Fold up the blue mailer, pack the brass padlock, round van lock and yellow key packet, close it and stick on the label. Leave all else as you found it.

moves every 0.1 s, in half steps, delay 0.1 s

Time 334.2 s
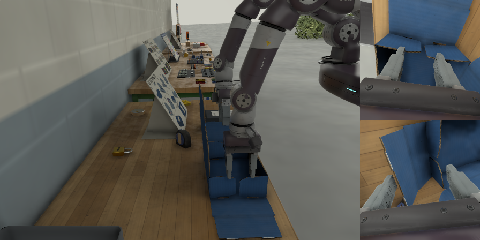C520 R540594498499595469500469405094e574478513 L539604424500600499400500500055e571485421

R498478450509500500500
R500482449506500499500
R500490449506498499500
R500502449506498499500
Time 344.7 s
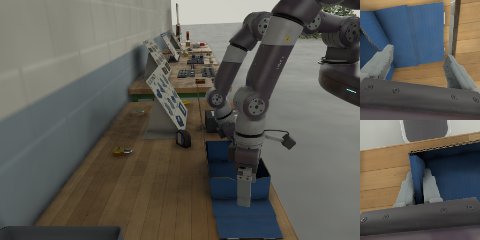C520 R554616482542590496499496400017e565505492 L537600397500600500465500406094e572482403

R505506506
hold
R505504506
R505502506
R504500505
hold
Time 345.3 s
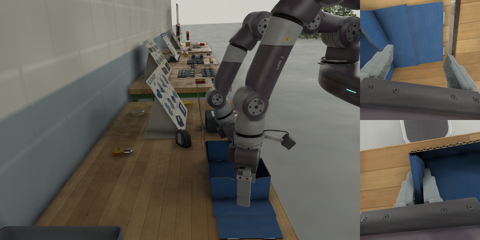C520 R554616482543590497499497400017e565504491 L537600397500600500465500406094e572482403

hold
R504500503507498501500
hold
hold
R502500504
R502498504
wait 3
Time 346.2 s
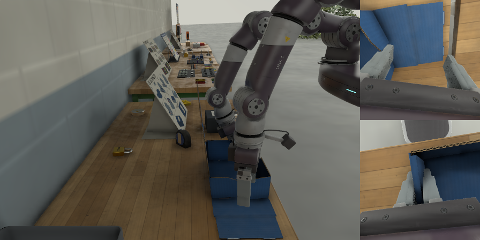C520 R554615482543590497499498400016e565504491 L537600397500600500465500406094e572482403

R503500505503498501500
R503502505498498501500
R502500504496498502500
R502500504495500503500
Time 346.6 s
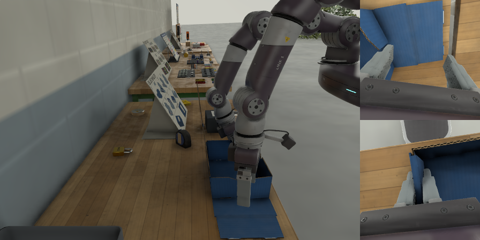C520 R554616483542591496500496400015e565504492 L537600397500600500465500406094e572482403

R501500502492500502500
R502500504489500501500
L503498501
hold
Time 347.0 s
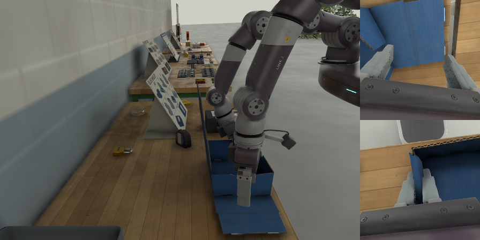C520 R554616483542590491500490401015e565504494 L537600397500600500465500406094e572482403

hold
hold
R502502499504500500508
R501504497512500501500
R501506497513500500500
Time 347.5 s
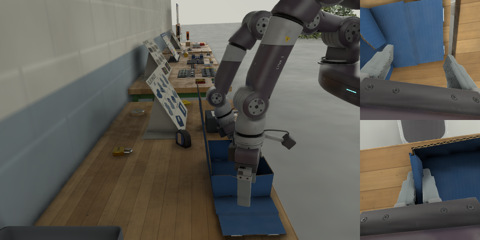C520 R554616483542591495500495400015e565504493 L537599397500600500465500406094e572482403

R503508496511500499500
R503516496506500499500
R504522498
R504526498500500500508
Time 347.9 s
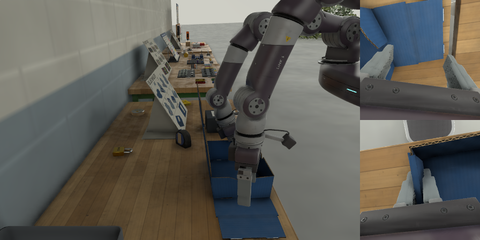C520 R554617483542591500500500400016e565505491 L538599397500600500465500406094e572482403

R504530498
R504528500
R505528502
R507524501
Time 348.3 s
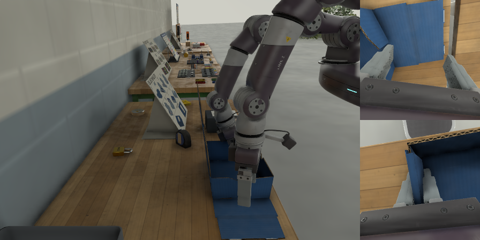C520 R553620483539592500500500400017e565508490 L538599397500600500465500406094e572482403

hold
hold
hold
R510512502502500490509
